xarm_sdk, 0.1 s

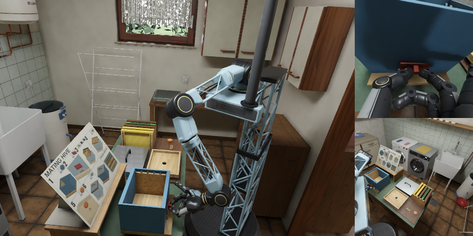R 121 587 78, 79 30 -54, 41 -91 10, 9, tips 0 -12 175, 30 126 155, 0 20 176, -30 -25 119. Camera -323 1296 1012, 48 -76 -45, -83 -56 6
arm.set_servo_cartesian([120.7, 587.4, 77.8, 169.5, -56.9, 33.0])
arm.set_gripper_position(52)
arm.move_thumb(0.0, -12.1, 174.9)
arm.move_index(30.3, 126.3, 155.3)
arm.move_middle(0.0, 20.5, 175.6)
arm.move_ring(-30.3, -25.3, 119.3)

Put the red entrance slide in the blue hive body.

arm.set_servo_cartesian([119.3, 589.0, 73.5, 167.5, -56.6, 34.7])
arm.set_gripper_position(0)
arm.move_thumb(0.0, -2.5, 170.8)
arm.move_index(30.3, 126.1, 155.2)
arm.move_middle(0.0, 10.7, 172.6)
arm.move_ring(-30.3, -25.0, 119.7)
